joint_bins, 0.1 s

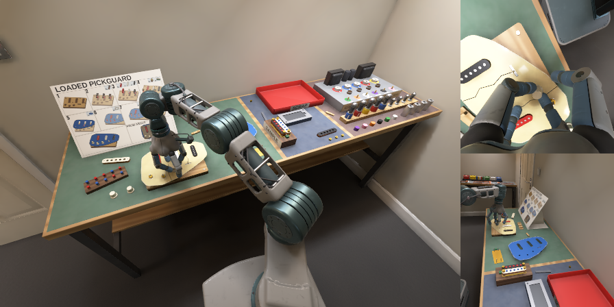R joints 21 -54 55 44 -65 88 -15, 548 246 51, -12 -5 -99, -39 92 1, 11, tips 0 -15 157, 48 0 157, 0 15 156, -60 0 157. Torso joints 474. Base. Head -13 47. Camera 17 144 647, 67 -16 -73, -23 -97 0

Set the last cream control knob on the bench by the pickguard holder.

120 138 125 135 130 127 123 0 128 128 128 128 128 128 128 128 128 128 128 129 128 128 128 128 128 128
